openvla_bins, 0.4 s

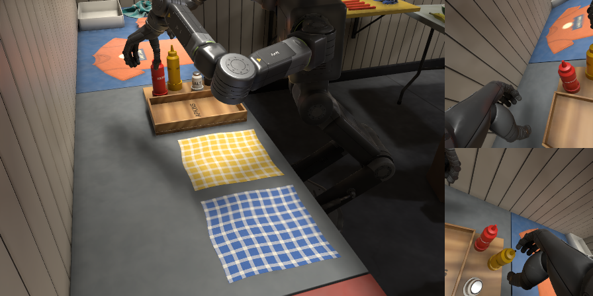R -152 -412 1386, -2 82 58, -99 -10 10, 50, tips 15 15 124, 21 80 126, 4 80 125, -12 80 122, -28 82 109. L -238 -264 1182, -2 82 57, 91 26 -33, 55, tips 15 -12 125, 21 -82 125, 4 -82 126, -12 -82 122, -27 -83 109. Base. Camera 688, 0 -82 -57

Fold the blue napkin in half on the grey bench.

122 173 68 128 128 129 132 128 128 128 128 128 128 128 128 128 128 128 128 128 128 128 127 166 72 129 144 140 146 128 128 128 128 128 128 128 128 128 128 128 128 128 128 128 128 128 128
